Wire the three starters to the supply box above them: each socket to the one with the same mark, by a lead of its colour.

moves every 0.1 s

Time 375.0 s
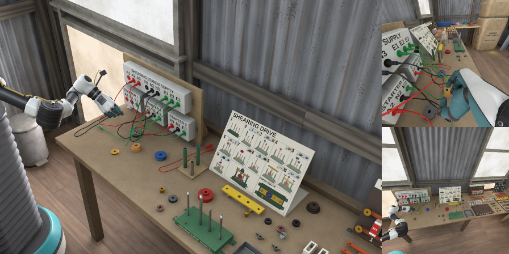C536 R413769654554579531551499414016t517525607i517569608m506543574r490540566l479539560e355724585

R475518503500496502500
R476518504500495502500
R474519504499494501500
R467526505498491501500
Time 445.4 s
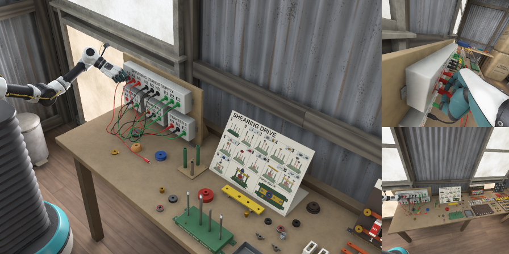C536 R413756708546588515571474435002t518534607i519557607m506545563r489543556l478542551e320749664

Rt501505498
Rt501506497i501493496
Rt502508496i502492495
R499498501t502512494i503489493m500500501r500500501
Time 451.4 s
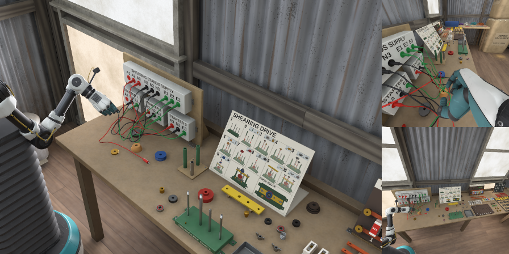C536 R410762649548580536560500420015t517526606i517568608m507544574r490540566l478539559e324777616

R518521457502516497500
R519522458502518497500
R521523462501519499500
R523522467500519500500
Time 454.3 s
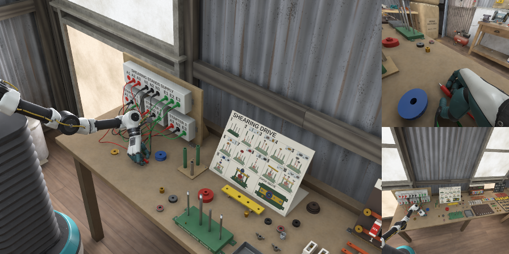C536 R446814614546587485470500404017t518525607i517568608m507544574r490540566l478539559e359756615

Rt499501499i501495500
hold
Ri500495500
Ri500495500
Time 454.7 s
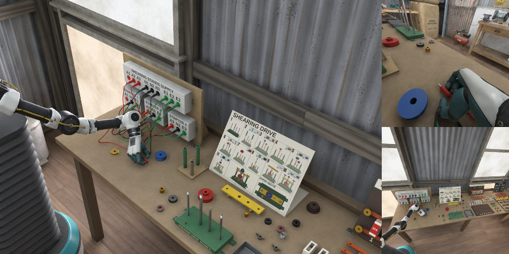C536 R446814614546587486471500404014t518524607i518563608m507544574r490540566l478539559e359756615

Ri500495500
Ri501495500
Ri501495500
Ri501495500
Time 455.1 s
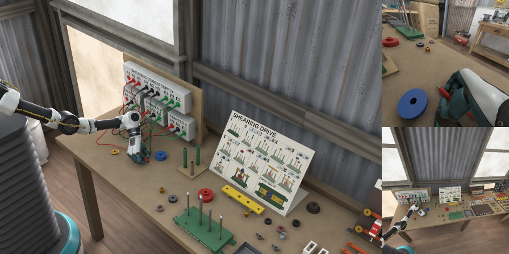C536 R446814613546587486471500404012t519524607i519558608m507544574r490540566l478539559e359756615

Ri500495500
Ri500495500
Ri500495499
Ri501495499
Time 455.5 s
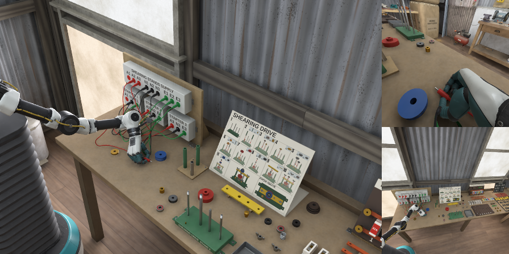C536 R446814613546587486471500404009t519524607i519552608m507544574r490540566l478539559e359756615

Rt498503499i500498499
Rt499507498i501495497m500500498r500500498l501501499
Rt500511496i502492494m500500497r500500497l501501497
Rt499512496i502491494m500500497
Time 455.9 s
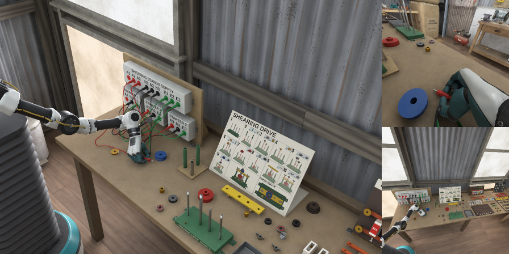C536 R446814614546587486471500404005t519528607i519551608m507544572r490540565l479539558e359756615

Rt499511496i502490493m500500497r500500497l501500497
Rt499510495i503488492m500500497r500500497
Ri503486491m500500497r500500497l500500498
R497503498t499509495m500500497r500500497l500500498
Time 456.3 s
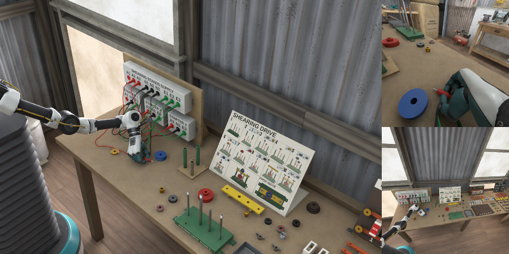C536 R446814614546587486470500404002t520532607i519553609m507544569r490540561l479540555e359756615

hold
Rm500500497r500501497l500501498
R497502498
R497493497500499500500m500500497l500501498
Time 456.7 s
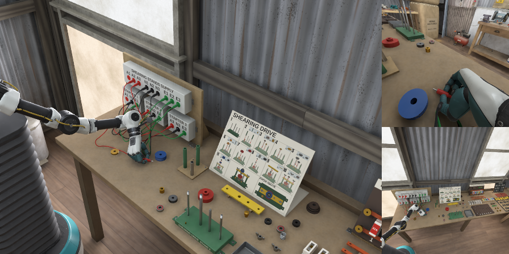C536 R446814614546587485470500404002t520532607i519553610m507544565r491541558l479541552e359756615

R496482495500498500500m500501498r499501499l500501499
R493471492499496499500
R488466491499493498500
R483466488499490497500t499509494m500500499r500501499l500501499
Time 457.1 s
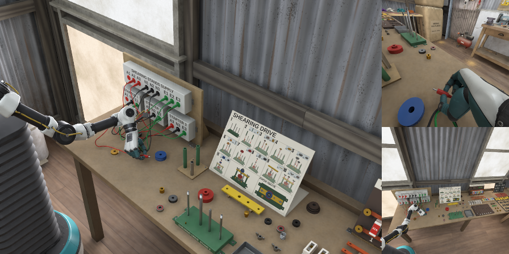C536 R443803610549587489478500403002t519532608i519553610m507545563r490542557l478541551e355763606

R480467487499489496500
R478468485499487495500
R474468486500485494500
R470468487500483494500
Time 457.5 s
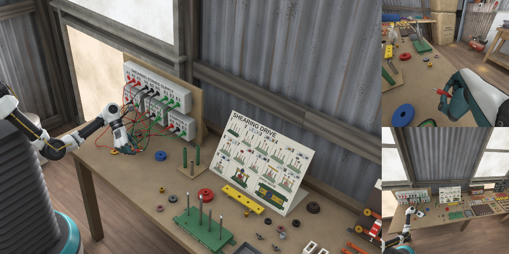C536 R434791605556583498497500400002t519532607i519553610m507545562r490542556l478542551e347772588

R468470490500483494500
R472475493500486495500
R479481495500490496500
R487488498500493498500
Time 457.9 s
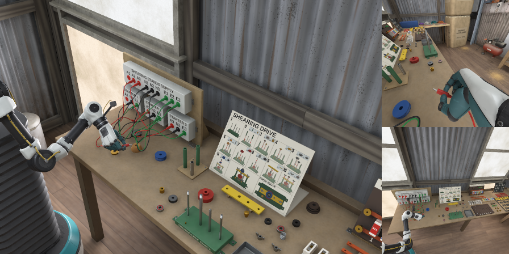C536 R424782602561579509515500401002t519532607i519553610m507545562r490542556l478542551e341773571

R494494500
hold
hold
hold
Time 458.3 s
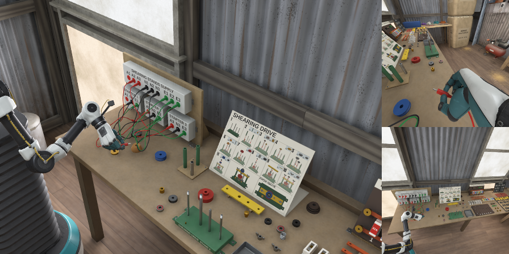C536 R424781602560579510517500401002t519532607i519553610m507545562r490542556l478542551e340773568

hold
B499505508
B496513522
R498498502500500499500 B493524539
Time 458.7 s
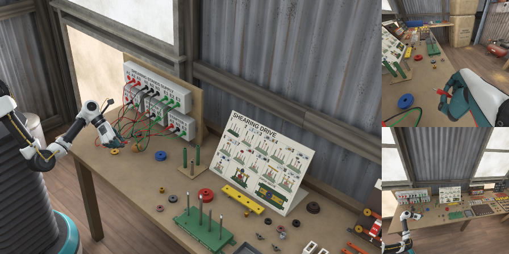C536 R422782609560579513521500402002t519532607i519553610m507545562r490542556l478542551e339773571

B490533553
B488540563
B487544569
B487545571
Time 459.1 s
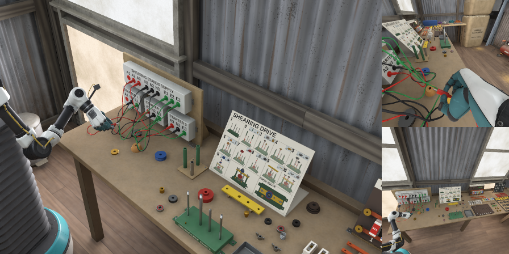C536 R405781640558579522536499407002t519532607i519553610m507545562r490542556l478542551e330774590

B487543570
B488537561
B490530549
B493521535
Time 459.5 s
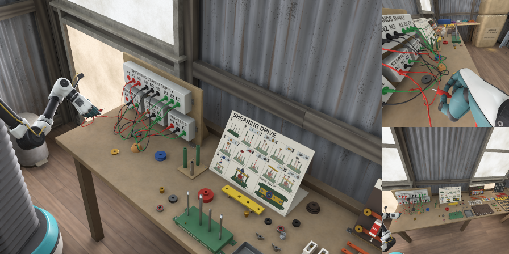C536 R383781671553579532552499415002t519532607i519553610m507545562r490542556l478542551e318773608

B497511518
hold
hold
hold
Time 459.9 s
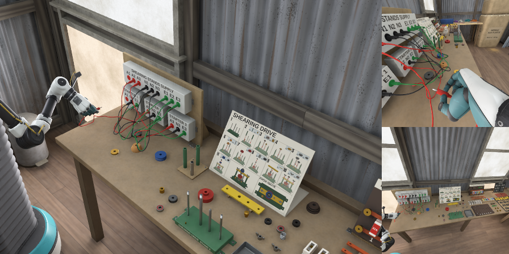C536 R379782675552579533555500416002t519532607i519553610m507545562r490542556l478542551e316773610

hold
hold
hold
hold
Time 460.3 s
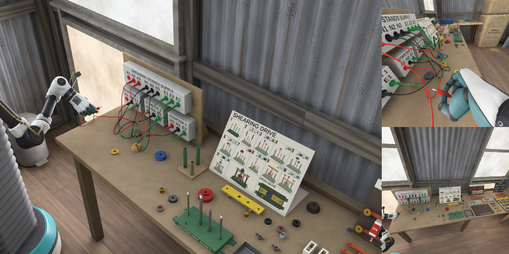C536 R379781675552579534555500416002t519532607i519553610m507545562r490542556l478542551e315773610

hold
R502502509497498500500
R504506519494495500500
R507510531491492500500
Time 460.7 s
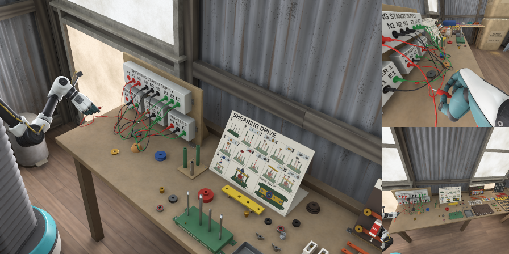C536 R380783680550581531558495419002t519532607i519553610m507545562r490542556l478542551e313774615

R511512537490490499500
R518514541490490499500
R524514542490490499500
R531513541492492498500
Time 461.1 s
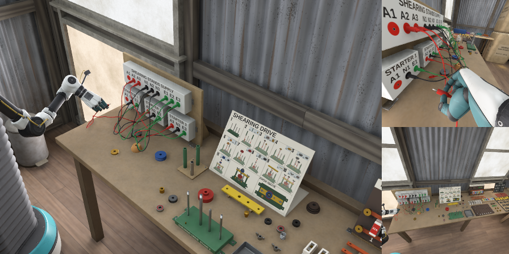C536 R388790696547584526569484429002t519532607i519553610m507545562r490542556l478542551e310774631

R534511540494493498500
R532508535496496498500
R527505529498497499500
R522502522
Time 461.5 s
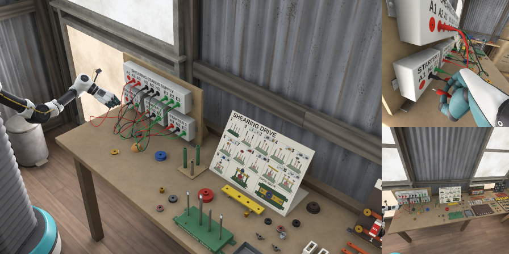C536 R401794710546585524572479434002t519532608i519553610m507545562r490542556l478542551e313766648

R517500517
R510498510
hold
hold
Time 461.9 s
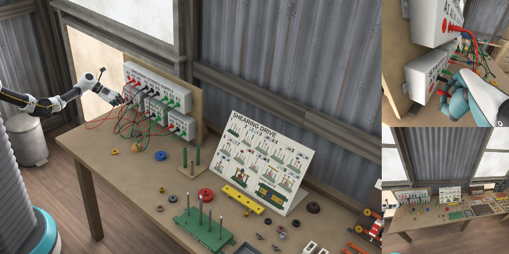C536 R405794714547585524572479434002t519532608i519553610m507545562r490542556l478542551e315761654

hold
hold
hold
R499498498
hold
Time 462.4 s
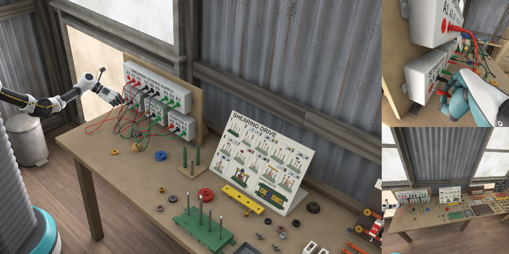C536 R405794713547585524572479434002t519532608i519553610m507545562r490542556l478542551e315762654

hold
R499498499
hold
hold
hold
